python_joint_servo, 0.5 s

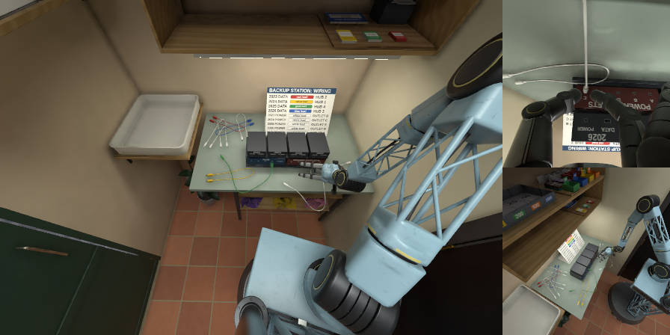R joints 20 43 11 139 -19 -42 -101, 635 -10 69, 65 19 -73, -27 96 0, 15, tips 0 -21 174, 30 126 156, 0 18 177, -30 126 155. Torso joints 597. Base. Camera 8 223 896, 53 16 -83, 28 -96 0
arm.servo_j([0.342, 0.757, 0.197, 2.430, -0.324, -0.728, -1.771])
arm.gripper.move(0.015)
arm.move_thumb(0.000, -0.021, 0.174)
arm.move_index(0.030, 0.126, 0.156)
arm.move_middle(0.000, 0.018, 0.177)
arm.move_ring(-0.030, 0.126, 0.155)
torso.move(0.597)
base.move(0.000, 0.000, 0.000)

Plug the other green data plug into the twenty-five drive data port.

arm.servo_j([0.444, 0.494, 0.349, 2.417, -0.269, -0.221, -1.740])
arm.gripper.move(0.019)
arm.move_thumb(0.000, -0.022, 0.175)
arm.move_index(0.030, 0.125, 0.157)
arm.move_middle(0.000, 0.019, 0.178)
arm.move_ring(-0.030, 0.125, 0.156)
